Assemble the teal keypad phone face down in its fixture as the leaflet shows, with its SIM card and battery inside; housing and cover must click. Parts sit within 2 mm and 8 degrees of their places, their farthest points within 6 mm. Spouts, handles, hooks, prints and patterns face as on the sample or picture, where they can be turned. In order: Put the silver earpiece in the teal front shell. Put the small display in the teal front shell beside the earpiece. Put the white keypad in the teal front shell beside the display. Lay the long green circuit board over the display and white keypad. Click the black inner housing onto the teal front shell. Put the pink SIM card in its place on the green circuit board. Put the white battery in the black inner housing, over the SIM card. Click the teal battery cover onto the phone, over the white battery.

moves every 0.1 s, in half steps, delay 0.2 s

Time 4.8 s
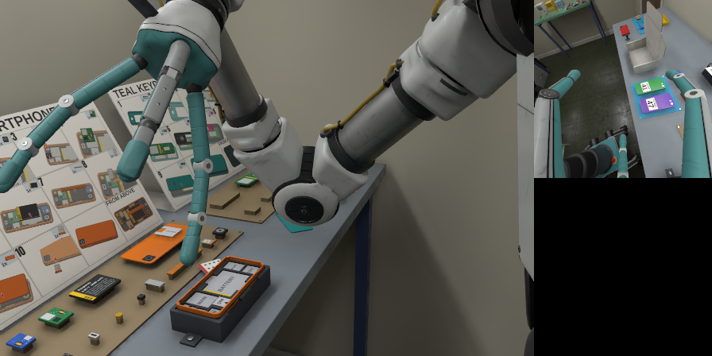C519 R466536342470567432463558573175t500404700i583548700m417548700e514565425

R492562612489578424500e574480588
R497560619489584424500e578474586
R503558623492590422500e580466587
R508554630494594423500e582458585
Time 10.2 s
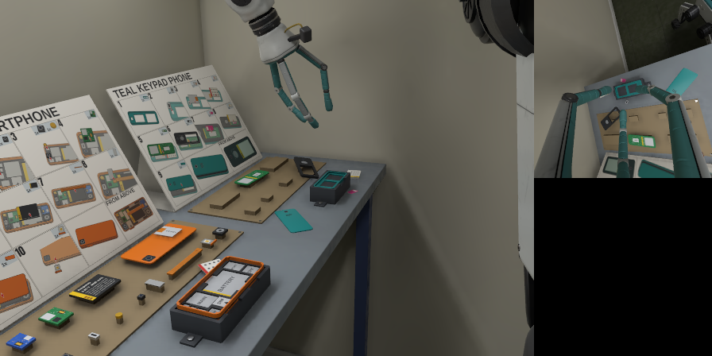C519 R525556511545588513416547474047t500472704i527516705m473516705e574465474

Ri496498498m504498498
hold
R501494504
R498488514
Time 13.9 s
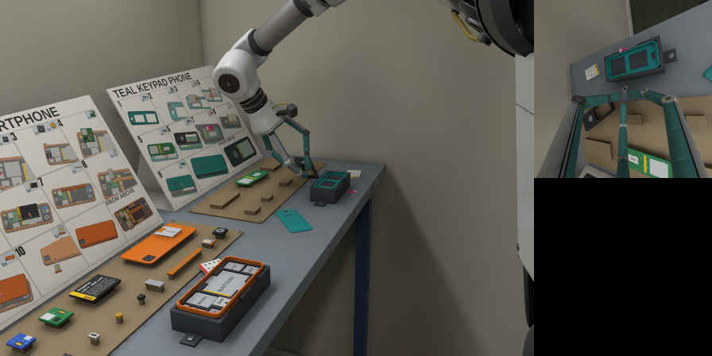C519 R520594531551583522423556469014t500491700i514508700m486508700e546480476

R544518503500496500500
R540526503
R528530500500498500500
R516524498
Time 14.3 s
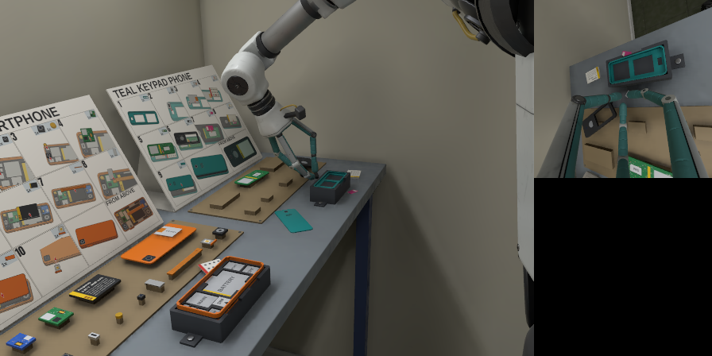C519 R526596532551583522424556467014t500491700i514508700m486508700e549481477

R508516497
hold
hold
hold
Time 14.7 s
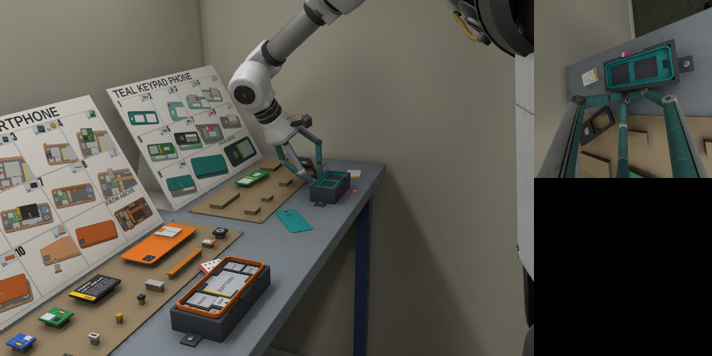C519 R528601532551583522424556467014t500491700i514508700m486508700e550483477

Ri496498500m504498500
Ri494496498m506496498
Ri494496498m506496498
Ri494496498m506496498
Ri495497499m505497499
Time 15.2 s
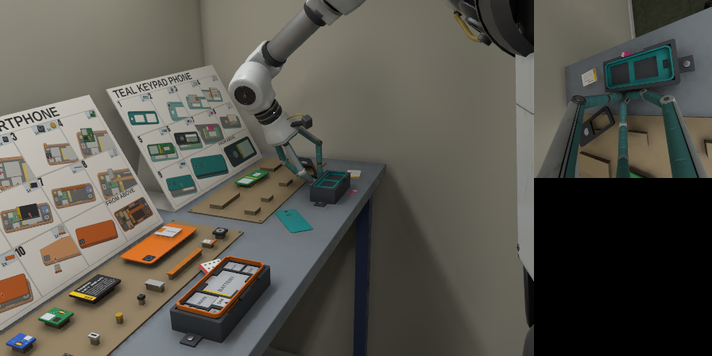C519 R528601532551583522424556467009t500491700i510506699m490506699e550483477

Ri495497499m505497499
Ri495498499m505498499
hold
hold
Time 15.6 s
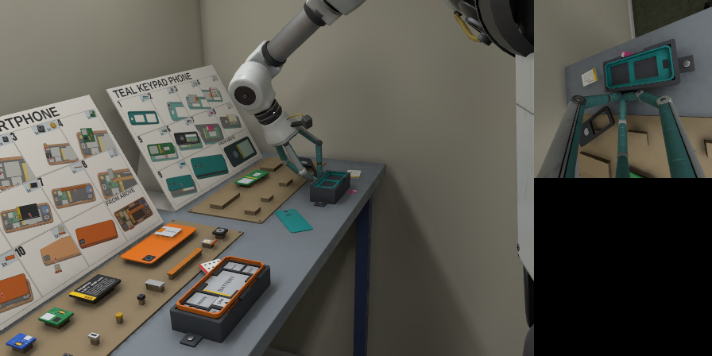C519 R528601532551583522424556467000t500491700i505502698m495502698e550483477

Ri504504501m496504501
hold
Ri504503501m496503501
Ri505503501m495503501
Ri505503501m495503501
hold
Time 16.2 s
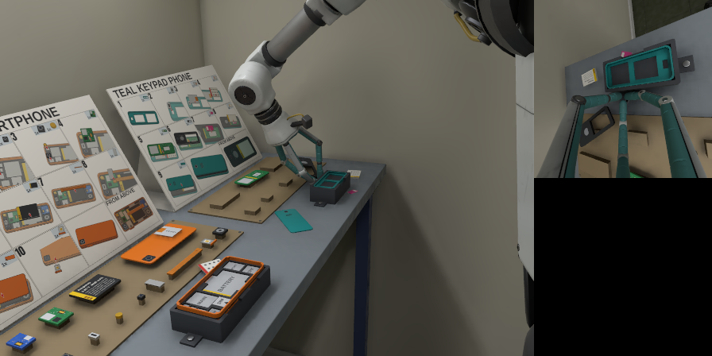C519 R528601532551583522424556467006t500491700i508505699m491505699e550483477

hold
hold
hold
R493478495
R483464494e496500500
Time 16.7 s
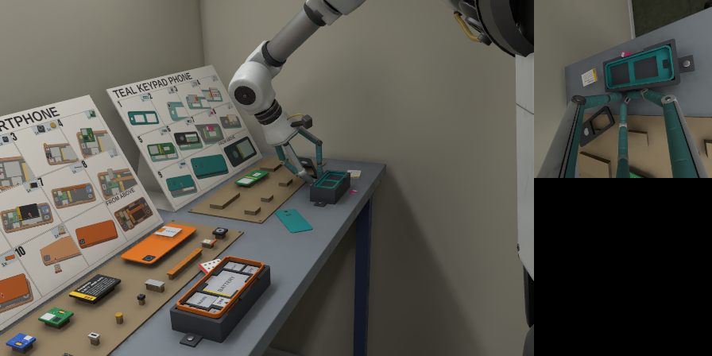C519 R528601532551583522424556467014t500491700i513508700m487508700e550483477

R465456490e478494495
R457464487e467496492
R463478489e465500492
R479488491
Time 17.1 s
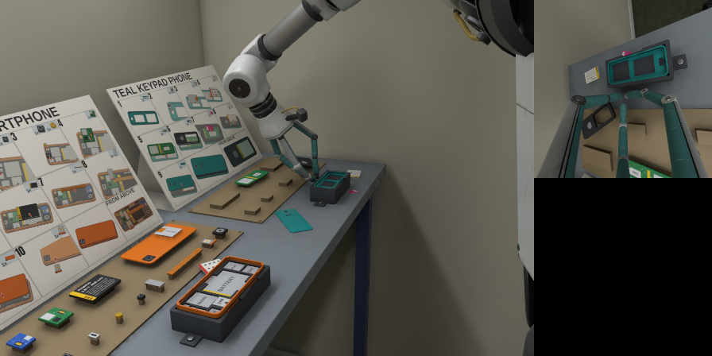C519 R523596531551583522424555467014t500491700i513508700m487508700e548481477

hold
hold
hold
R510498499
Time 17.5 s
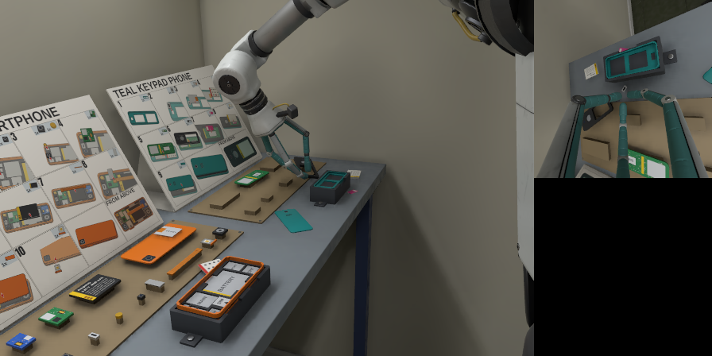C519 R520595531551583522424556467014t500491700i513508700m487508700e546481476

R520500501
R534508502
R542516503
R540524503
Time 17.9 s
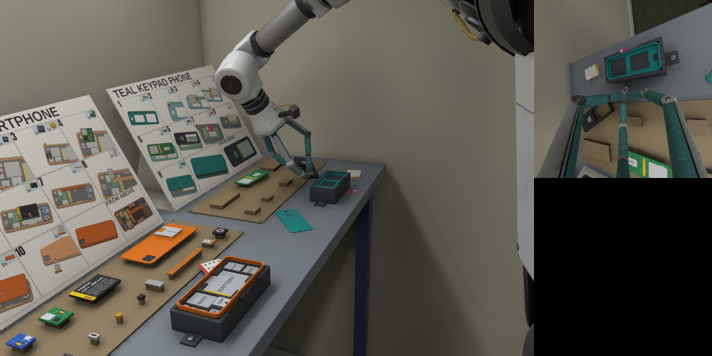C519 R523595531551583522424556467014t500491700i513508700m487508700e548481477

R530526502
R518522498
R508514497
hold
